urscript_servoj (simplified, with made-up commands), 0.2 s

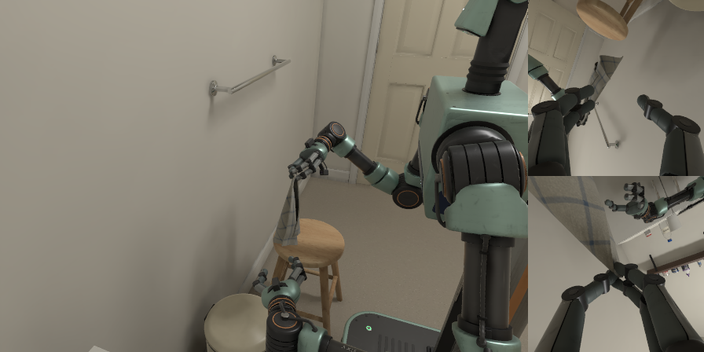R joints 1 8 126 78 -81 -114, 437 -37 872, 25 95 -21, -85 32 41, 0, tips 0 -7 146, 12 3 148, -12 -1 146. L joints -16 32 103 -71 62 21, 414 168 701, 34 -92 -21, 86 39 -34, 60, tips 0 39 145, 12 -38 146, -12 -38 146. Torso joints 523. Camera 230 792 1311, 30 -83 -47, -94 -35 1
right: servoj([0.0242, 0.1334, 2.1954, 1.3542, -1.4208, -1.9965])
right: rq_move(255)
right: set_thumb([0.000, -0.007, 0.146])
right: set_index([0.012, 0.003, 0.148])
right: set_middle([-0.012, -0.001, 0.146])
left: servoj([-0.2835, 0.5521, 1.8063, -1.2366, 1.0903, 0.3688])
left: rq_move(134)
left: set_thumb([0.000, 0.039, 0.145])
left: set_index([0.012, -0.038, 0.146])
left: set_middle([-0.012, -0.038, 0.146])
set_torso([0.523])

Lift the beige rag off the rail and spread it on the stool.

right: servoj([0.0346, 0.1313, 2.1990, 1.3514, -1.4262, -1.9827])
right: rq_move(254)
right: set_thumb([0.000, 0.004, 0.141])
right: set_index([0.012, -0.006, 0.143])
right: set_middle([-0.012, -0.007, 0.143])
left: servoj([-0.2848, 0.5584, 1.8194, -1.2365, 1.0835, 0.3810])
left: rq_move(132)
left: set_thumb([0.000, 0.040, 0.145])
set_torso([0.498])
